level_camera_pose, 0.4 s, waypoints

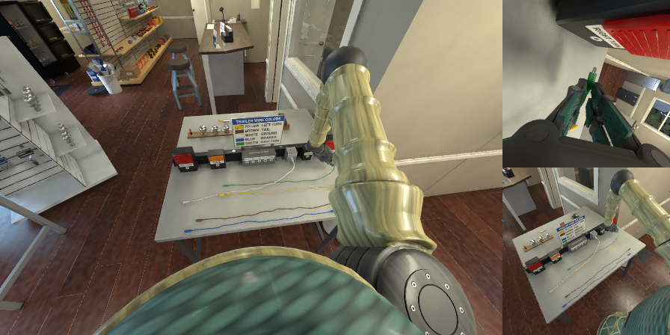R 508 769 758, 70 70 15, 70 -71 7, 11. Base. Camera 842, 0 74 67, 100 0 0
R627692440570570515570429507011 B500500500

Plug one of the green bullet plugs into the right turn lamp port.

R628692441570569516569428509000
